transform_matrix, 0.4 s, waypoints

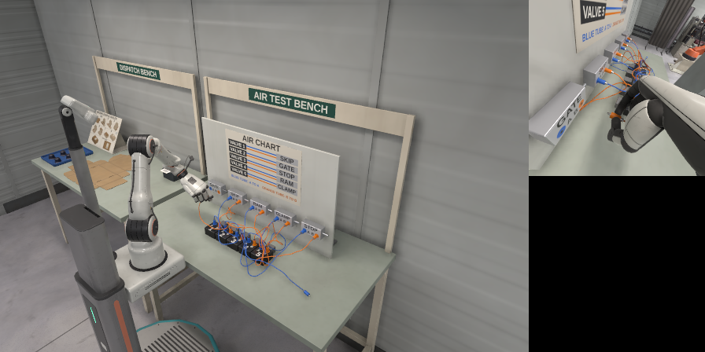R 555 155 981, 34 -1 -94, -2 -100 0, 0, tips 25 52 154, 26 80 156, 9 65 89, -14 62 79, -31 60 72. Base. Camera -578 -1274 2063, 67 58 -46, 65 -76 -2
matrix: 0.942 -0.024 0.336 0.555 -0.021 -1.000 -0.012 0.155 0.336 0.004 -0.942 0.981; gripper: 0.000; thumb: 0.025 0.052 0.154; index: 0.026 0.080 0.156; middle: 0.009 0.065 0.089; ring: -0.014 0.062 0.079; little: -0.031 0.060 0.072
base: 0.000 0.000 0.000

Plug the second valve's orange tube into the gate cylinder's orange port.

matrix: 0.942 -0.023 0.336 0.555 -0.021 -1.000 -0.010 0.154 0.336 0.002 -0.942 0.980; thumb: 0.029 0.061 0.150; index: 0.028 0.070 0.151; middle: 0.009 0.065 0.087; ring: -0.014 0.063 0.077; little: -0.031 0.060 0.071
